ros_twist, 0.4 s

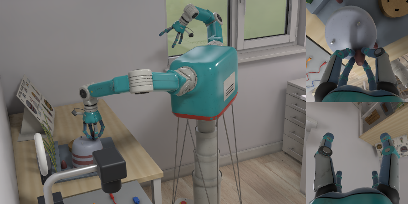R 329 -278 434, 64 1 -76, 53 72 46, 126, tips 0 -73 123, 72 0 123, 0 72 123, -72 0 123. L 338 556 158, 0 1 -100, 81 -58 -1, 24, tips 0 23 124, 15 0 123, 0 -14 123, -22 0 123. Base. Camera -674 1853 920, 44 -82 -35, -89 -46 -5

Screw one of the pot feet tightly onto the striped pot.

right_twist: {linear: {x: 0.000, y: 0.000, z: 0.000}, angular: {x: 0.00, y: 0.00, z: 0.00}}
right_gripper: {position: 0.126}
right_thumb: {thumb_x: 0.000, thumb_y: 0.000, thumb_z: 0.000}
right_index: {index_x: 0.000, index_y: 0.000, index_z: 0.000}
right_middle: {middle_x: 0.000, middle_y: 0.000, middle_z: 0.000}
right_ring: {ring_x: 0.000, ring_y: 0.000, ring_z: 0.000}
left_twist: {linear: {x: -0.001, y: -0.001, z: -0.008}, angular: {x: 0.00, y: 0.00, z: 0.00}}
left_gripper: {position: 0.006}
left_thumb: {thumb_x: 0.000, thumb_y: -0.018, thumb_z: -0.010}
left_index: {index_x: -0.024, index_y: 0.000, index_z: -0.014}
left_middle: {middle_x: 0.000, middle_y: 0.026, middle_z: -0.015}
left_ring: {ring_x: 0.027, ring_y: 0.000, ring_z: -0.010}
cmd_vel: {linear: {x: 0.000, y: 0.000}, angular: {z: 0.000}}
